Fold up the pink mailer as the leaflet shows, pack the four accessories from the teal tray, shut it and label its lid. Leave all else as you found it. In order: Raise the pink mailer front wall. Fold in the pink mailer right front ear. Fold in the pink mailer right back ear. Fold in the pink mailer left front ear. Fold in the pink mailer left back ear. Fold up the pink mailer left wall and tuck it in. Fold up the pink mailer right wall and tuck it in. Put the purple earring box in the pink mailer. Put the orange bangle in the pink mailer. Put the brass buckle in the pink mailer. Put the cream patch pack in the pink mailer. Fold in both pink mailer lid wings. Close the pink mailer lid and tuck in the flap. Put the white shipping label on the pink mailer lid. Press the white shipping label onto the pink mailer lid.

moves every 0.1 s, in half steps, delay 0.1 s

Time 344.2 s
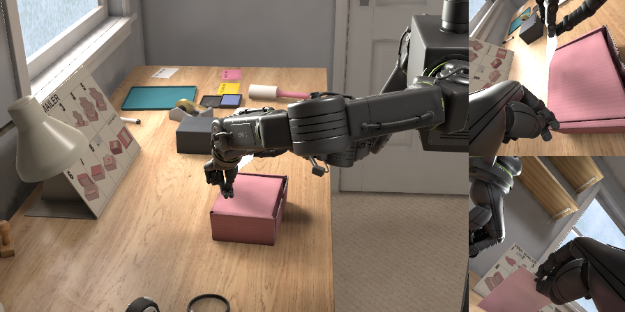C525 R510662605417553518448415512000t512534603i521541604m504543604r491536547l482535543e592675661 L494675579504599490533490406000t512446596i518463603m504470598r492464547l481465543e533602501

R504528498500506500500e527518472
R507538497502508501500e541524463
R512540496500508503500e549522461
R522540493501506506500e554520465
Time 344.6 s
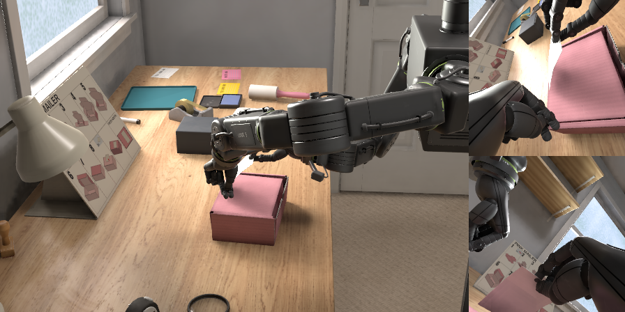C525 R510665605418553521449415513000t512534603i521541604m504543604r491536547l482535543e596678658 L494676579504599490533490406000t512446596i518463603m504470598r492464547l481465543e533602501

R529540494501504506500e557518471
R532542493503502507500e559516475
R531542495501500506500e555512480
R528542495501500506500e544508487
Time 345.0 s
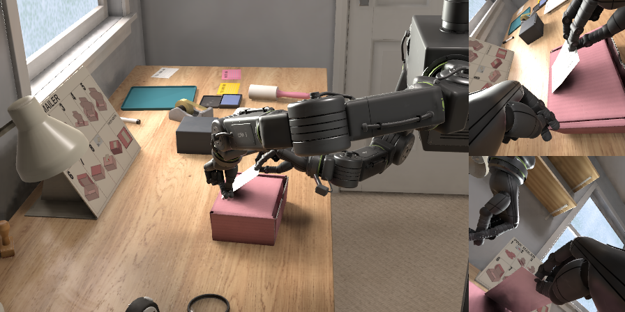C525 R514672604417550523452414514000t512534603i521541604m504543604r491536547l482535543e605681653 L494676579504599490533490406000t512446596i518463603m504470598r492464547l481465543e533602501

R525540496
R520540497502500504500
R516536499 L502500504
R512526501500500503500 L503502524502502501500
